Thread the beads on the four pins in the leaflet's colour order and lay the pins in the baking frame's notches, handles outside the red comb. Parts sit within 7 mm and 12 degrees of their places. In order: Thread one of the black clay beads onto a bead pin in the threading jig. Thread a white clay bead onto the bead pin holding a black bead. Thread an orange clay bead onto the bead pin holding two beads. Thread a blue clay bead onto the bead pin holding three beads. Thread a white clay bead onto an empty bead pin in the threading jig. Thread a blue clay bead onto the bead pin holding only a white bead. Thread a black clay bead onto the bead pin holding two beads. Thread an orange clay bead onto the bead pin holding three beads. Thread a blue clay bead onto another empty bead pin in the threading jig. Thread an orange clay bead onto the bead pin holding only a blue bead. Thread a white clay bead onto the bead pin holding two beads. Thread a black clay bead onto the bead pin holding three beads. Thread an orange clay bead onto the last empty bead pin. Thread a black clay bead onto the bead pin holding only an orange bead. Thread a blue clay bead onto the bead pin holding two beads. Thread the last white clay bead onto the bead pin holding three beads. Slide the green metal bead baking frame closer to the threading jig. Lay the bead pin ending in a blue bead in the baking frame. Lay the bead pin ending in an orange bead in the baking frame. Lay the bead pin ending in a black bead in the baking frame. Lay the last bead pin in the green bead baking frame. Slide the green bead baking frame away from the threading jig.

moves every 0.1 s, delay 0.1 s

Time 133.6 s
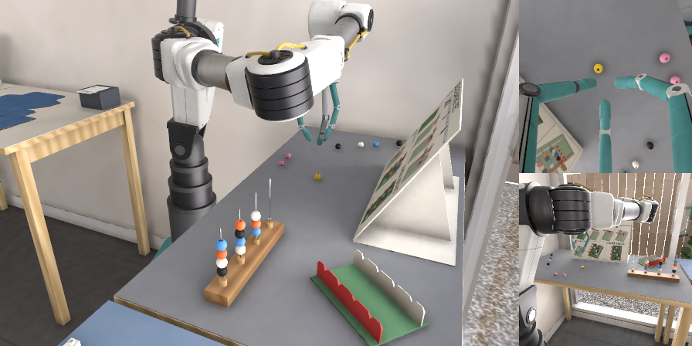C525 R539594503499600500491500600028t500480700i518510700m482510699e508540420

R529514565
R528514565
R528514565
R528515566
R528515565
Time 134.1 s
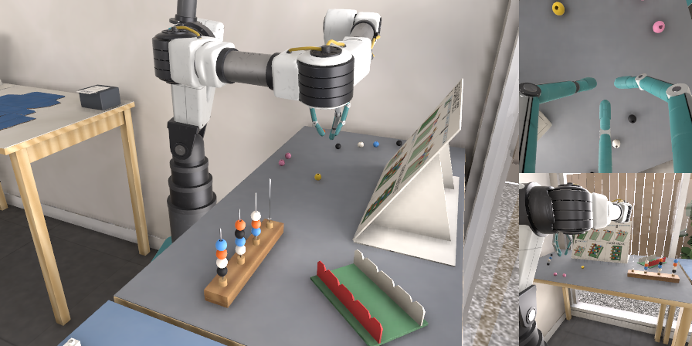C525 R551601530499600500491500600028t500480700i518510700m482510699e530542443

R527517560
R523520553
R516521538
R509518523
R503512510
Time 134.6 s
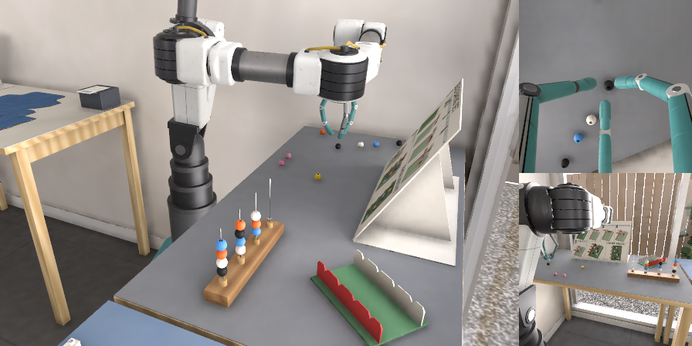C525 R561609552499600500491500600028t500480700i518510700m482510699e541545465

hold
hold
hold
hold
R500503501
R500508502
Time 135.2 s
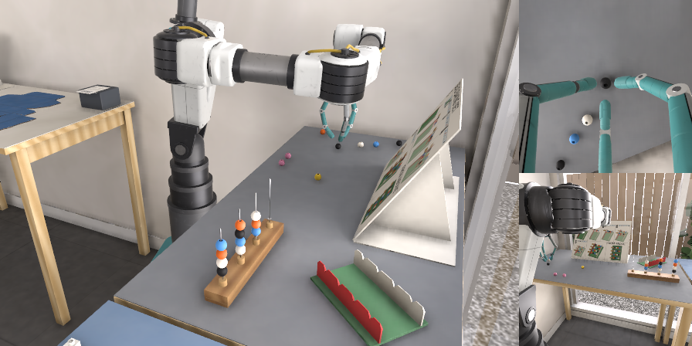C525 R562611553500600500491500600028t500480700i518510700m482510699e542547467

R500514502500500499500
R500517502
R499517502
R499514501
R499509501
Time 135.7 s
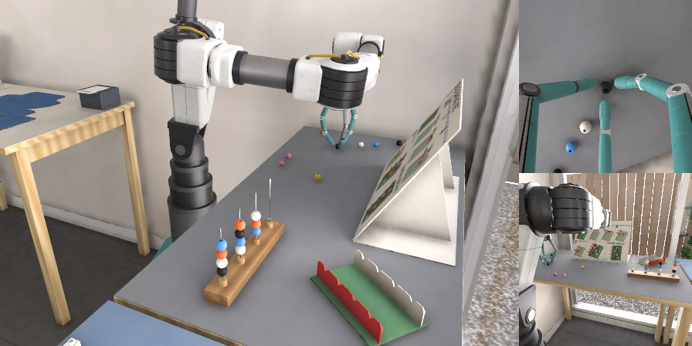C525 R562617553500600501491500600028t500480700i518510700m482510699e542550467

hold
hold
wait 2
Rt500506500i495498500m504498500
hold
Rt500506500i495498500m504498500
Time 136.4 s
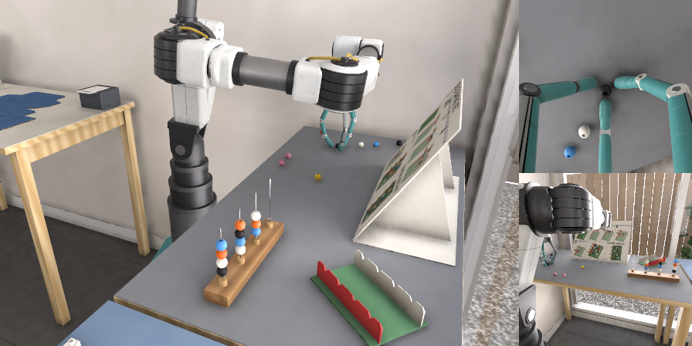C525 R562619553500600501491499600025t500482700i517509700m483509699e541551467

Rt500506500i496497500m504498500
Rt500506500i496497500m504498500
Rt500503499i497498499m503498499
Rt500506497i492495496m508495496
Rt500510495i487492494m514492494
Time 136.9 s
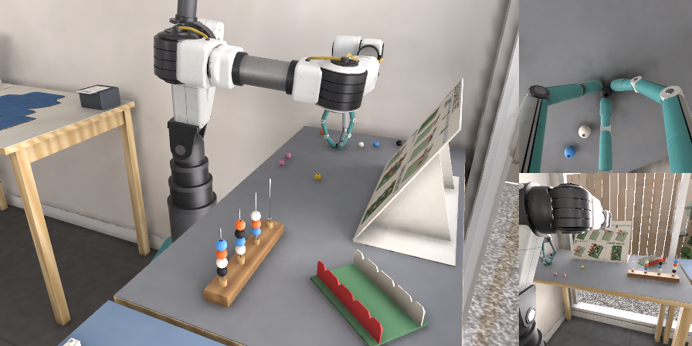C525 R562619553500600501491499600015t500488701i512508700m487508700e541551467

R500498501t500511495i486492494m515491494
R500497501t500510496
R499491501
R498484499m514492495
R494475490
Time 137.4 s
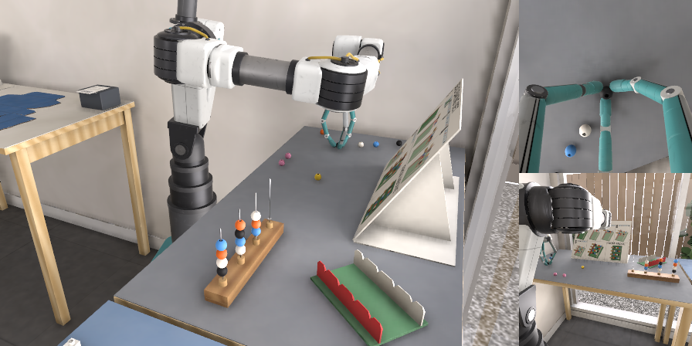C525 R562618553500600501491499600013t500490699i511507699m487507699e541550467

R488469476
R481469461
R474473449
R471478442e470489443
R470480439t500509497i487493495m515491494
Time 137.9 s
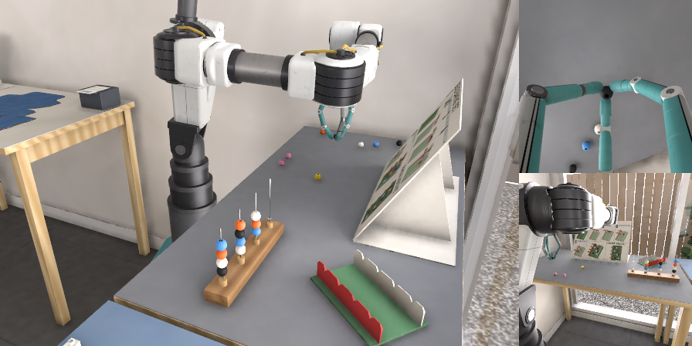C525 R557608542501600501491499600013t500490699i511507699m487508699e537545456

R470481438499499501500
R470482438
R470482438
R469482438
R469481438
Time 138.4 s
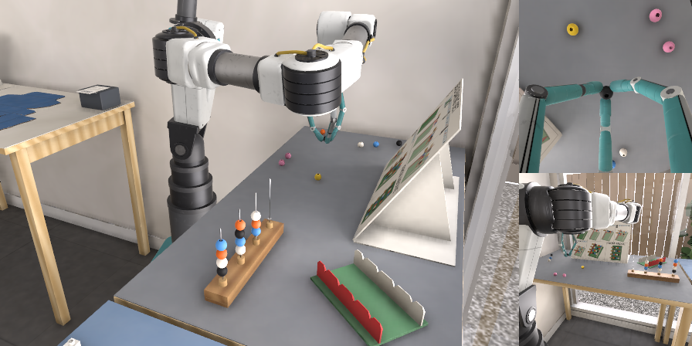C525 R545600516501600501490499600013t500490699i511507699m487507699e520542431

R469481439
R470481439
R470482439
R470482439e423494465
R469482438e420495471
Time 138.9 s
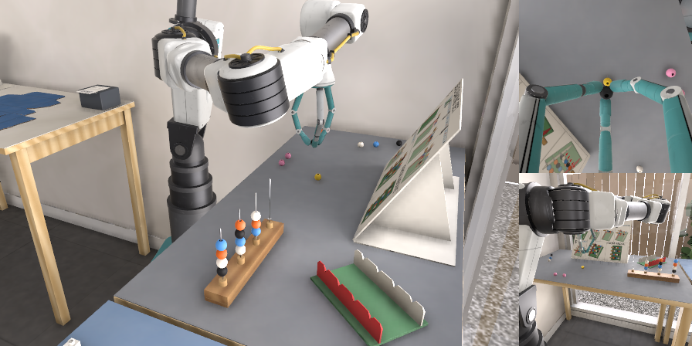C525 R533593490501600501490499600013t500490699i511507699m487507699e494540412

R469481438e418495477
R470481439
R470482439
R470483438i486494495m515492494
R469485438
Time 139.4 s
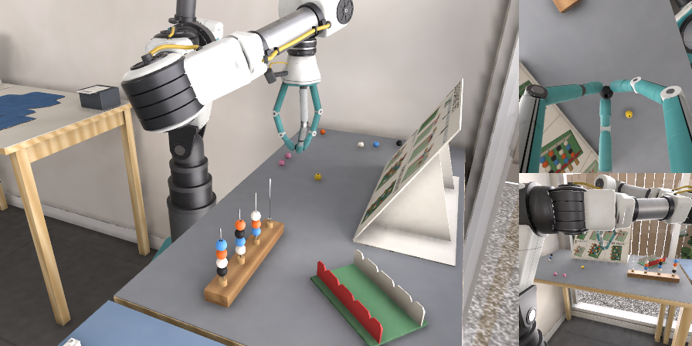C525 R520585463501600501490499600013t500490699i511507699m487507699e461538402

R469487437
R469489437
R469491436e436503511
R470493438e444504513
R471496442e450502514
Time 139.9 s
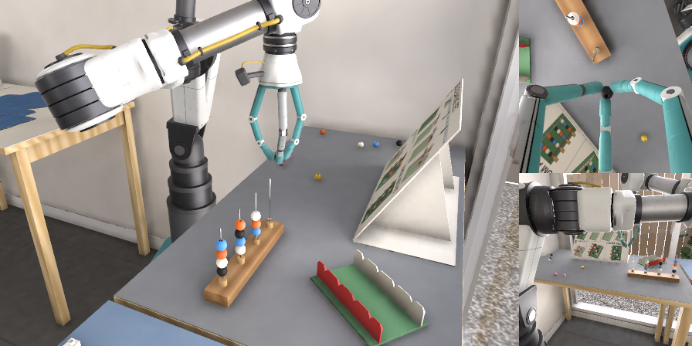C525 R508581436500600501490499600013t500490699i510508699m487507699e431538404

R475498452e458493514
R481498464t500508498i487492495e468488512
R488498478498500500500e481490508
Re489492505
Ri487494495m516492494
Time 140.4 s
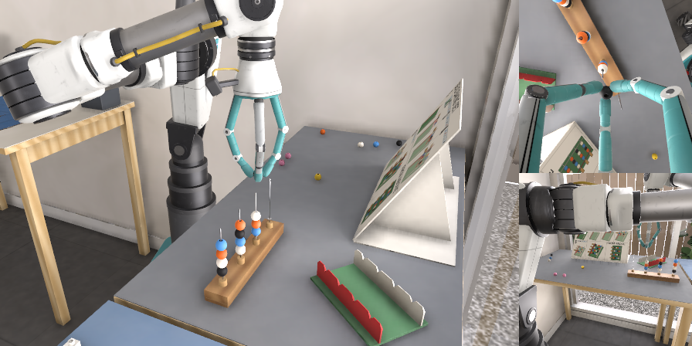C525 R498580417500600501490499600013t500489699i510507699m487507699e415537409

hold
hold
hold
R499503501
R498509500
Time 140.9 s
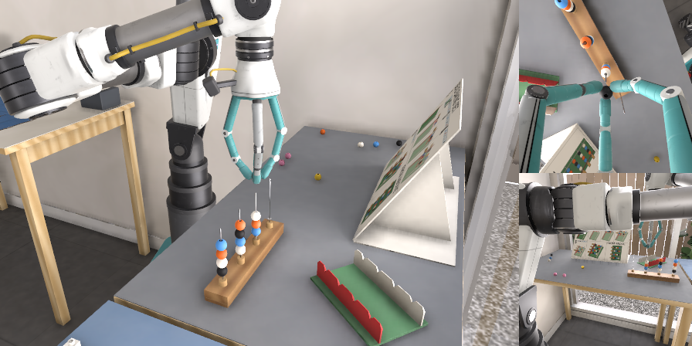C525 R498580416500600500490500600013t500489699i510507699m487507699e414535409

R497514500e491493505
R498516500e490492505
R498516501
R499517501
R499520501
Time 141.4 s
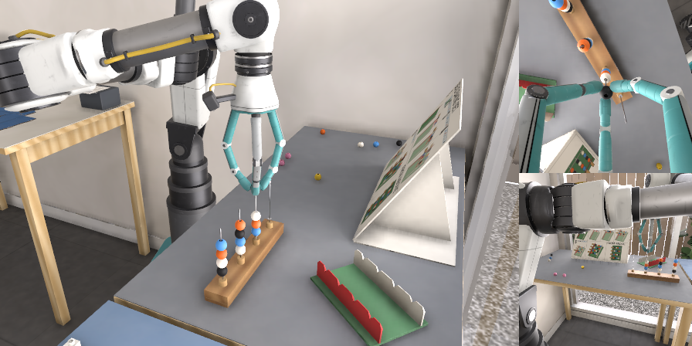C525 R497586416500600500490500600013t500489699i510507699m487507699e411534410

R499523501
R499521501
R499517501
hold
R499504502
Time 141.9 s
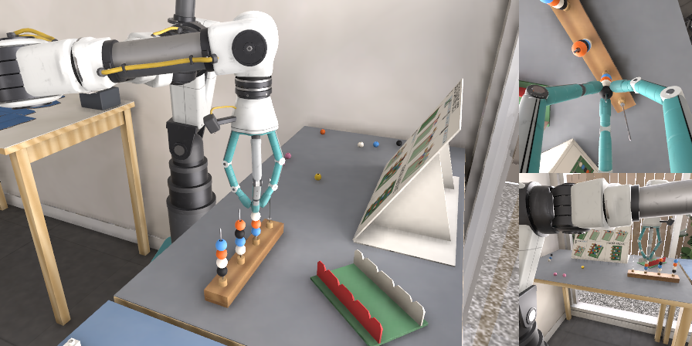C525 R497595415500600500490500600013t500489699i510507699m487507699e409533412

hold
hold
hold
R500498501t499506498i490495496m512495495
R500496501t500502500i497498499m504498499
R500489501t500499500i501500500m499500500
